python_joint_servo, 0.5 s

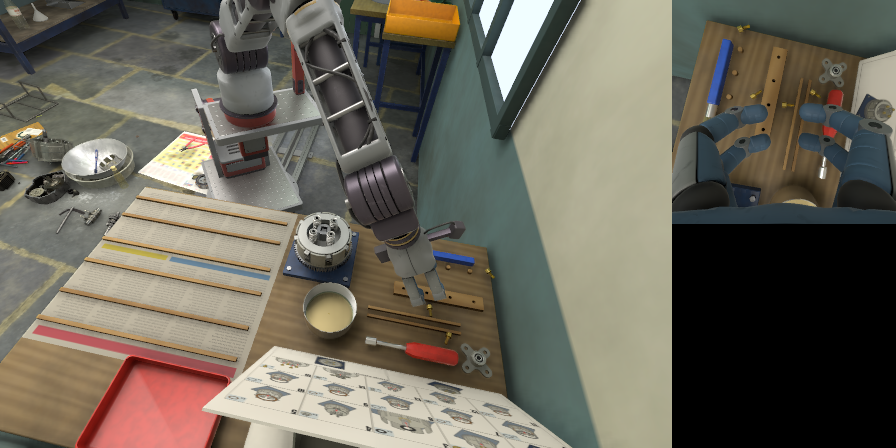R joints -2 50 73 35 46 2, 1037 132 105, 25 42 -87, 92 -39 7, 31, tips 18 -23 130, 18 23 130, -18 24 131, -18 -23 131. Torso joints 391. Camera 1223 -175 626, -56 31 -77, 43 90 5
arm.servo_j([-0.037, 0.865, 1.282, 0.615, 0.802, 0.028])
arm.gripper.move(0.031)
arm.move_thumb(0.018, -0.023, 0.130)
arm.move_index(0.018, 0.023, 0.130)
arm.move_middle(-0.018, 0.024, 0.131)
arm.move_ring(-0.018, -0.023, 0.131)
torso.move(0.391)

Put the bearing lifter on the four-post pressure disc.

arm.servo_j([-0.091, 1.132, 0.874, 0.632, 0.715, 0.391])
arm.gripper.move(0.030)
